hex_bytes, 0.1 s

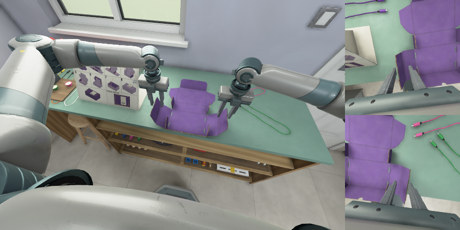R 259 537 380, 0 100 0, 98 0 -21, 41. L -83 537 455, 0 100 0, 98 0 -21, 44. Base. Head 11 54. Camera 1450, 0 82 58, 100 0 0

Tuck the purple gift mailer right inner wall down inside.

78D7A677D819862806BAA8A685279F7DB75A7FFB02800800800800800
